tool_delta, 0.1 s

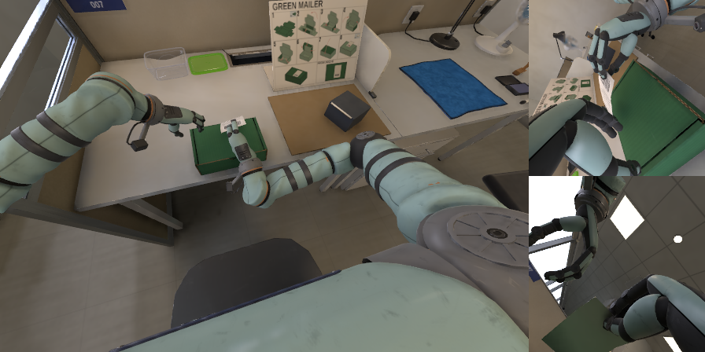R -71 396 351, -25 28 93, -25 -94 21, 0, tips 13 36 104, 17 45 105, 3 46 105. L -197 413 349, -8 97 24, -90 3 -44, 42, tips 12 -12 104, 17 -66 105, 4 -66 105. Base. Head -16 53. Camera 551, 5 89 45, 100 -5 0

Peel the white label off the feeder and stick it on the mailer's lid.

R502491503500500500501t501508497i500495497m500498499 L500500500500500500499t500500500i500500500m500500500 B500500500
